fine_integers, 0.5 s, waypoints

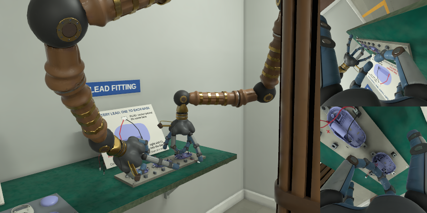R 536 -52 896, 5 0 -100, 1 -100 0, 0, tips 0 -8 163, 122 0 174, 0 8 163, -122 0 174. L 453 245 948, 24 -80 -54, -17 52 -84, 12, tips 0 16 163, 144 0 160, 0 -16 163, -146 0 158. Base. Camera -320 846 1302, 74 -66 -13, -67 -74 -4
53646,-5177,89556,31386,164,784,0,0,-755,16320,12173,-5,17387,-27,813,16320,-12153,-22,17410,45303,24489,94765,-3990,26182,-14237,1245,0,1586,16309,14370,5,15968,23,-1620,16273,-14597,1,15765,0,0,0

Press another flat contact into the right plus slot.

53782,-5150,89096,31386,340,778,0,0,-467,16080,12180,-5,17384,36,315,15998,-12248,-21,17440,45306,24473,94766,-3991,26182,-14239,1238,0,1583,16314,14709,5,15635,23,-1613,16279,-14605,1,15776,12,-4,-2
